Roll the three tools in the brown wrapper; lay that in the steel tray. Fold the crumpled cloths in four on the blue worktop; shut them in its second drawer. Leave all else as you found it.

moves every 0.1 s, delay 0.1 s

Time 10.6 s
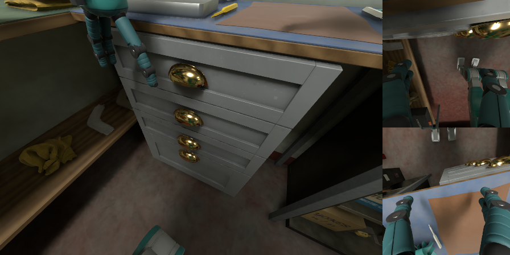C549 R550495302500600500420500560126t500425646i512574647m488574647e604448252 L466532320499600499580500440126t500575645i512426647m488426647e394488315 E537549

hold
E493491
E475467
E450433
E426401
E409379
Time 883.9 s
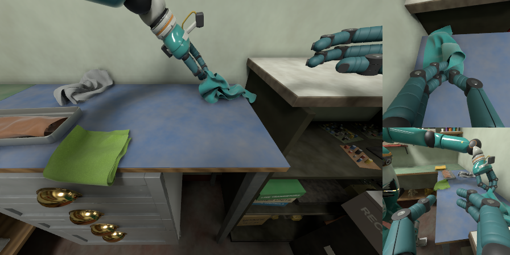C540 R545512297402518509509498600040t500471646i512528647m488528647e623449243 L506536353562576520505521402000t500502645i512496647m488502645e423477284 E500540

L503466492
L504465491
L503466490499499500500
L501467489499498500500
L500467487498496501500
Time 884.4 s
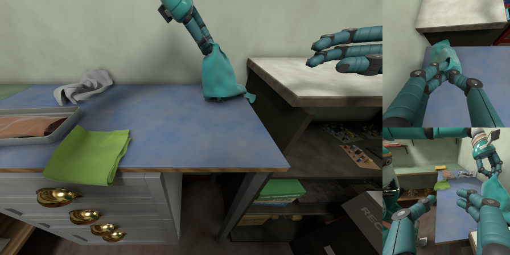C540 R545512297402518509509498600040t500471646i512528647m488528647e623449243 L507517348562576520506521402000t500502645i512496647m488502645e418465284 E500540

L500467485497494502500
L499468483497494502500
L498469483497494501500e492471494
L498468483497494501500
L499468483497494502500
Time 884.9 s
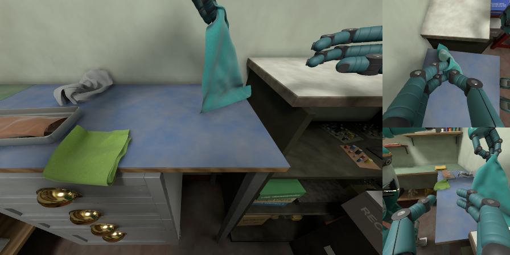C540 R545512297402518510509498600040t500471646i512528647m488528647e623449243 L507500340558579522515517403000t500502645i512496647m488502645e413451282 E500540

L499469483496493502500
L499469483496493502500
L498468483497494502500
L497468482497495501500
L496469482498496501500
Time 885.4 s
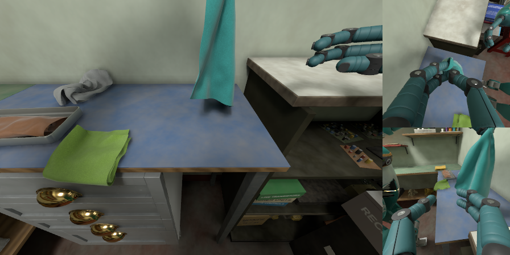C540 R545512297402518510509498600040t500471646i512528647m488528647e623449243 L506483331552582525526512404000t500502645i512496647m488502645e411437277 E500540

L495470483499498501500
L495470482499499500500e494481489
L494469482
L493470482
L493471483
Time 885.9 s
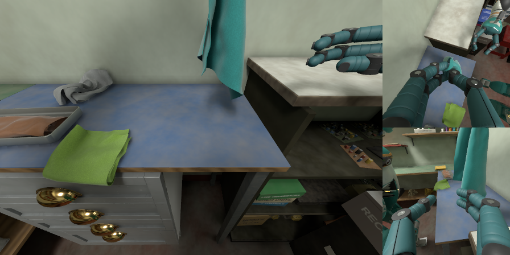C540 R545512297402518510509498600040t500471646i512528647m488528647e623449243 L502464320550583525530510405000t500502645i512496647m488502645e407425270 E500540

L495477486
L497484491
L498492496
hold
hold
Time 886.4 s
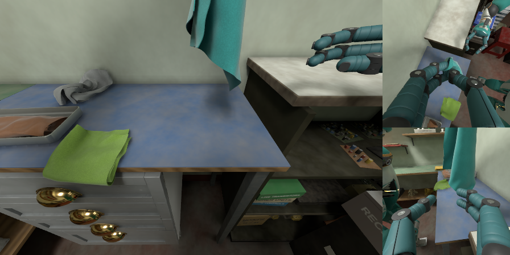C540 R545512297402518510509498600040t500471646i512528647m488528647e623449243 L500455315550583525530510405000t500502645i512496647m488502645e405422268 E500540

hold
hold
hold
L501500501
hold
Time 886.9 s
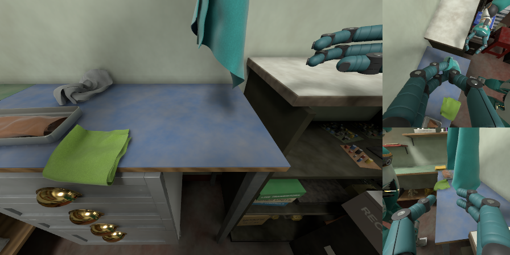C540 R545512297402518510509498600040t500471646i512528647m488528647e623449243 L500455315550583525530510405000t500502645i512496647m488502645e405422268 E500540

hold
hold
hold
hold
E500498
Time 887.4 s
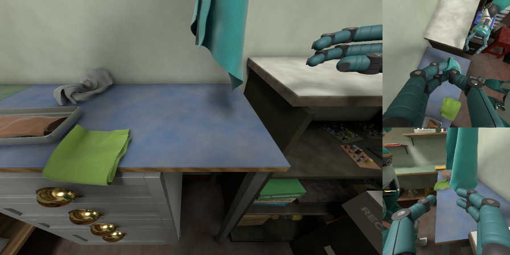C540 R545512297402518510509498600040t500471646i512528647m488528647e623449243 L500455315550583525530510405000t500502645i512496647m488502645e405422268 E500540

E500482
E500452
E500418
E500394
E500387
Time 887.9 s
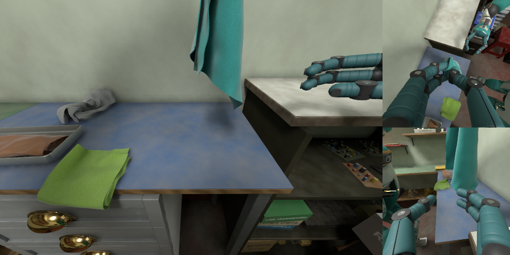C533 R551512299402518509508498600040t500471646i512528647m488528647e630449246 L507456317550583525531510406000t500502645i512496647m488502645e412422269 E500527

E500401
E500432
hold
hold
hold
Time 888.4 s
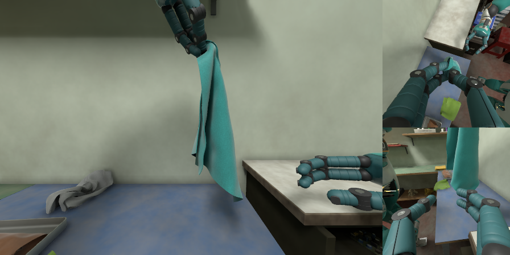C505 R546522297402518509508498600040t500471646i512528647m488528647e625459243 L501466314550583525531510406000t500502645i512496647m488502645e407432266 E500504

hold
hold
hold
hold
hold
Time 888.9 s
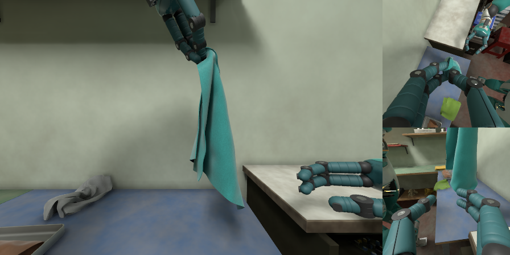C503 R546523297402518509508498600040t500471646i512528647m488528647e625460243 L501466314550583525531510406000t500502645i512496647m488502645e407433266 E500503

hold
hold
hold
hold
L500500499498498501500
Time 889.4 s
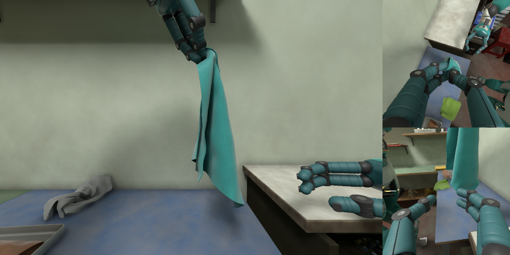C503 R546523297402518509508498600040t500471646i512528647m488528647e625460243 L501466314550583525531510406000t500502645i512496647m488502645e407433266 E500503

L500499498496495501500
L501499497494492502500
L501500496493489503500
L501499495492488503500
L501499495491488503500
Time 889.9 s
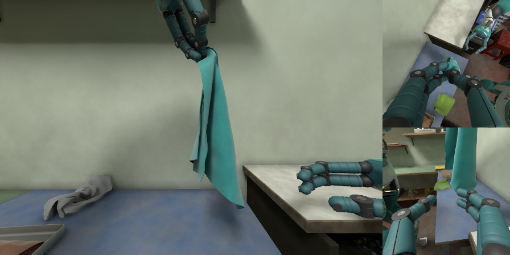C503 R546523297402518509508498600040t500471646i512528647m488528647e625460243 L502466313544587524543503410000t500502645i512496647m488502645e411430266 E500503

L501499495491488503500
L501500495492488503500e513490498
L501499496492488503500e513490497
Re501503499 L501499495491488503500
L501500495491488503500m500512493
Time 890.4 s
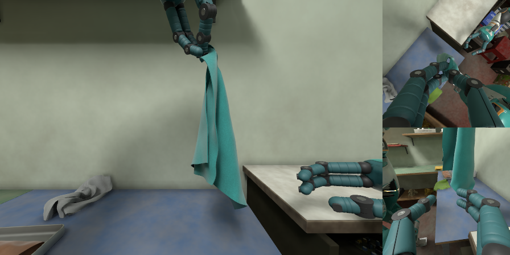C503 R546523297402518509508498600040t500471646i512528647m488528647e625460243 L502466310534592518562492422000t500501645i512496647m488502645e418426265 E500503

L501500496492488503500
L501498496492488503500
L501499495491489503500
L501500495491489503500t500482489
L501500496492488503500
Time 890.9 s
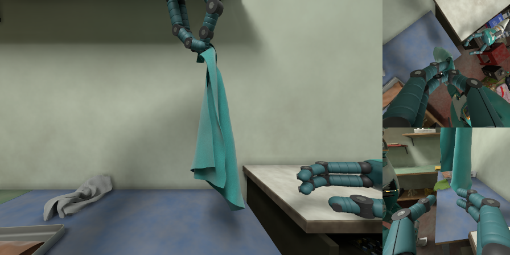C503 R546523297402518509509498600040t500471646i512528647m488528647e625461243 L502466308526596510577485438000t500500644i512496647m488502645e423424266 E500503

L501500496492488503500
L501499496492488503500
L501499495491488503500
L501499496491488503500
L501500496491488503500
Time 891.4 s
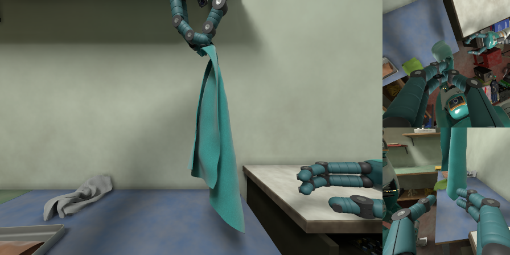C503 R546523297402518509508498600040t500471646i512528647m488528647e625461243 L502465305519598498591482462000t500500644i512496647m488502645e430423266 E500503

L501500496492488503500
L501500495492489503500
L500500495491489503500
L500500496491488504500
L501500496492488504500e510499500
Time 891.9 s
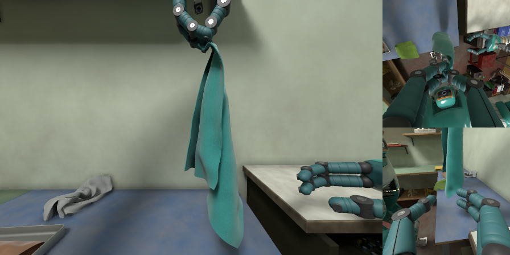C503 R546523297402518509508498600040t500471646i512528647m488528647e625461243 L503465302515598487597483483000t500500644i512496647m488502645e434424267 E500503

L501499496492488503500e508499499
L500500496492489503500e507501501
L500499496493491502500
L500501498495493501500
hold
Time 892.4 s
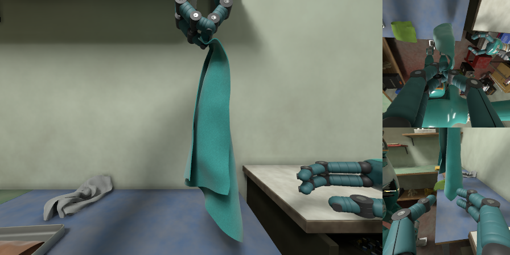C503 R546523297402518509508498600040t500471646i512528647m488528647e625461243 L503465300513596476599488505000t500500644i512496647m488502645e438424268 E500503

hold
R500500500
hold
hold
hold
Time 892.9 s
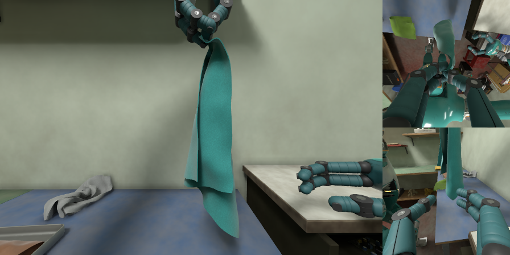C503 R546523297402518509508498600040t500471646i512528647m488528647e625460243 L503465300514596475599488509000t500500644i512496647m488502645e438424268 E500503

hold
hold
hold
hold
R496500499500502502500t500505500i500495500m500495500
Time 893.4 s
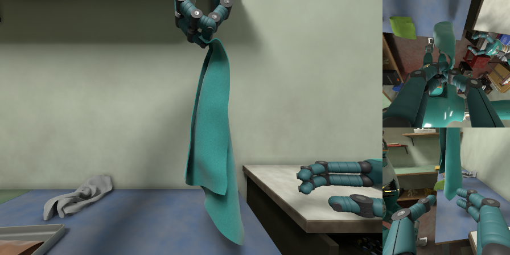C503 R546523297402518509508498600040t500471646i512528647m488528647e625460243 L503465300514596475599488509000t500500644i512496647m488502645e438424268 E500503

R491500497501504504500
R485500495502506506500t500505500i500495500m500495500
R481500494503508507500t500502499i500498499m500498499
R479501493503510508500t500506498i500495499m500495499
R478501493502510508500t500502500i500498500m500498500
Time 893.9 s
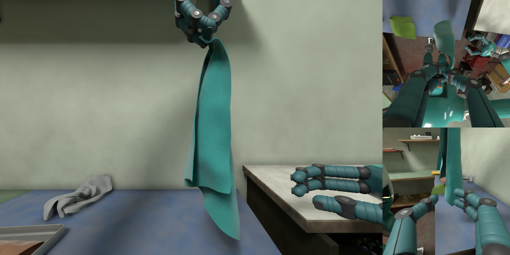C503 R540523295402510517517497599029t500476645i512522647m488523647e626464242 L503465300514596475599488508000t500500644i512496647m488502645e438424268 E500503

R478500493502510508500t500506499i500495499m500496499
R478500493503510508500t500498501i500501500m500501500
R479501492503510508500t500498501m500501501
R479501493503510509500i500502501
R478500493503510509500e495525509
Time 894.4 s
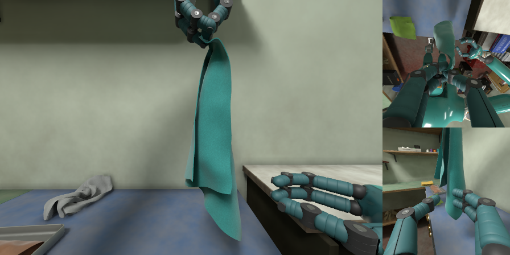C503 R528523292407494535535496593024t500479645i512520646m488520646e628474242 L503465300514596475599488508000t500500644i512496647m488502645e438424268 E500503

R478500493502510508500
R478500493502509508500
R479502493503509508500
R483501495503508506500
R489500496501505504500
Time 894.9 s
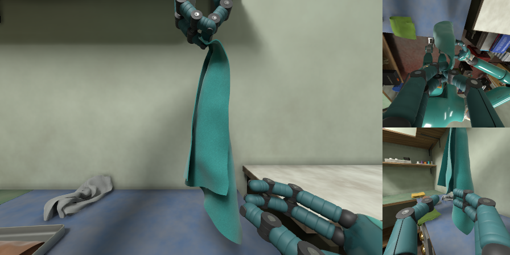C503 R517523289416478550552499586026t500478646i512521647m488521647e623490247 L503465300514596475599488509000t500500644i512496647m488502645e438424268 E500503

R494499498501503502500
hold
R500500500500500500500
hold
hold
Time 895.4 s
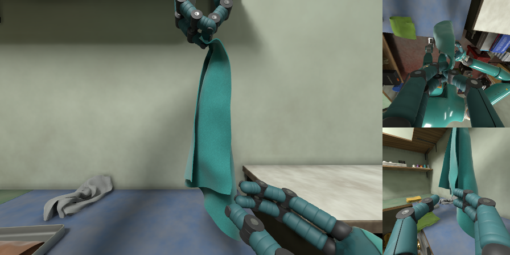C503 R514523288420474554556500583026t500478646i512521647m488521647e621496248 L503465300514596475599488508000t500500644i512496647m488502645e438424267 E500503

hold
R501499503
R501497507
R499496509
R496495509
R492494508
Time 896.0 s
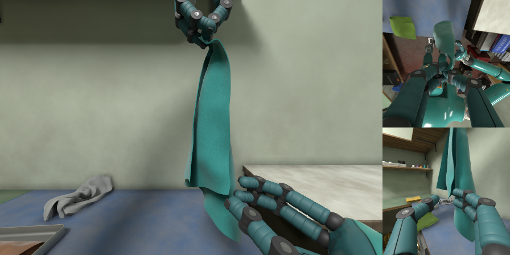C503 R514521291420474554556500583026t500478646i512521647m488521647e621494249 L503465300514596475599488508000t500500644i512496647m488502645e438424267 E500503

R489494508
R489496507
R491497505
R493498503
R495499502e496499506
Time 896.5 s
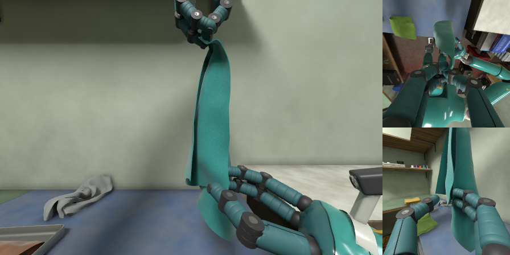C503 R509519294420474554556500583026t500478646i512521647m488521647e618495253 L503465300514596475599488508000t500500644i512496647m488502645e438424267 E500503

hold
L500500500
R500500500
hold
hold
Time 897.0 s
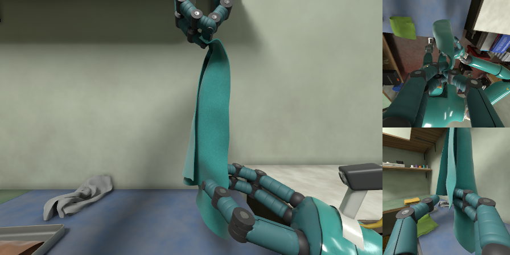C503 R508519295420474554556500583026t500478646i512521647m488521647e617495254 L503465300514596475599488508000t500500644i512496647m488502645e438424267 E500503

hold
hold
hold
hold
hold
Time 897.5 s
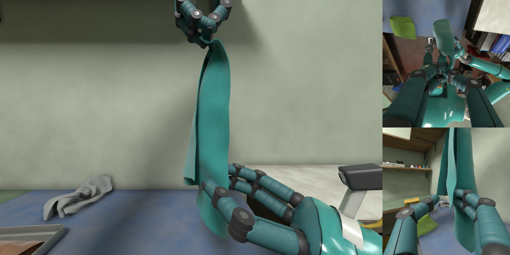C503 R508519295420474554556500583026t500478646i512521647m488521647e617495254 L503465300514596475599488508000t500500644i512496647m488502645e438424268 E500503

Rt500504500i500496500m500495500
R500500501t500505500i500495500m500494500
Rt500505500i500495500m500494500
R501499501t500505500i500495500m500494500
R501500501t500505500i500495500m500494500
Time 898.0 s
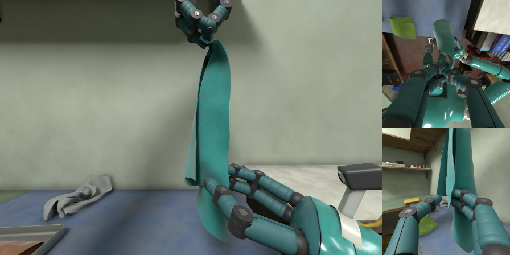C503 R508519295420474554556500583014t500484646i512515647m488515647e617495254 L503465300514596475599488508000t500500644i512496647m488502645e438424268 E500503

R501500502t500505500i500495500m500494500
R501500502t500505500i500494500m500494500
R502500502t500505500i500494500m500494500
R502500502t500505500i500494500m500494500
Rt500505500i500494500m500493500
